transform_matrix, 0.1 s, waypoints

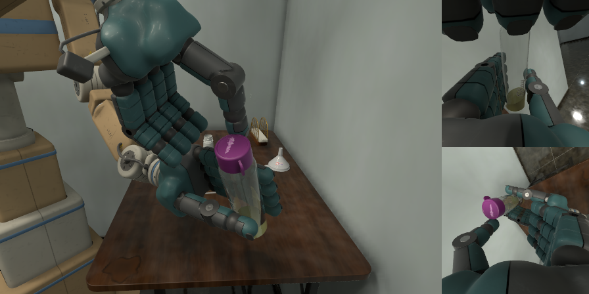R 717 113 335, 31 40 -86, -91 -14 -39, 68, tips 0 -51 180, 43 43 183, 14 43 183, -14 43 183, -43 43 183. L 771 151 214, 100 7 7, 9 -90 -42, 41, tips 0 35 195, 43 -32 197, 14 -32 197, -14 -32 197, -43 -32 197. Camera 963 -137 459, -60 70 -40, 75 66 2
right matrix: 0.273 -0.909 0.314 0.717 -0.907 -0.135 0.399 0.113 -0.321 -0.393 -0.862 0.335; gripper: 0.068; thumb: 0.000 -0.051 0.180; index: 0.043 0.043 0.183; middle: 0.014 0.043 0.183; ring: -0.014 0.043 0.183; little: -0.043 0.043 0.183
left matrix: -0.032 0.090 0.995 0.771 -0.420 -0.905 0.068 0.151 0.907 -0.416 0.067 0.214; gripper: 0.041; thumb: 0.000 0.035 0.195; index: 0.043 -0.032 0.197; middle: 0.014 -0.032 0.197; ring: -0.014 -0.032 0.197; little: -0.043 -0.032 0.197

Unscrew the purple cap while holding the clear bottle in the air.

right matrix: 0.158 -0.935 0.318 0.723 -0.922 -0.024 0.387 0.106 -0.354 -0.354 -0.866 0.333; gripper: 0.074; thumb: 0.000 -0.056 0.181; index: 0.043 0.043 0.184; middle: 0.014 0.042 0.184; ring: -0.014 0.042 0.184
left matrix: -0.084 0.115 0.990 0.765 -0.383 -0.921 0.075 0.157 0.920 -0.373 0.121 0.218; gripper: 0.027; thumb: 0.000 -0.071 0.134; index: 0.043 0.029 0.177; middle: 0.014 0.029 0.177; ring: -0.014 0.029 0.177; little: -0.043 0.029 0.177
